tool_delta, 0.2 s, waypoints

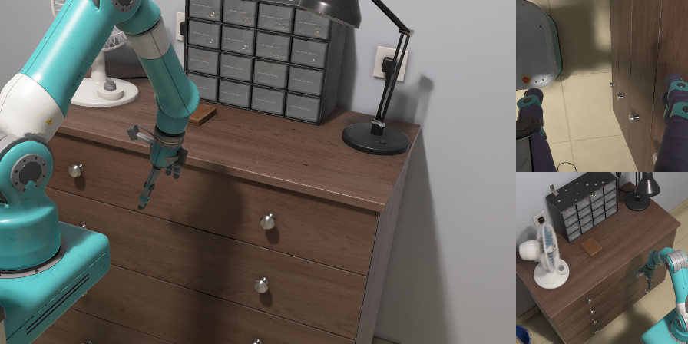R -159 628 1158, -18 96 20, 36 -12 92, 106, tips 0 -64 122, 10 63 123, -10 64 123. Camera 1463, 3 44 89, 100 -8 0

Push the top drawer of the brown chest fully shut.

R505490477505501501500i500500500m500499500
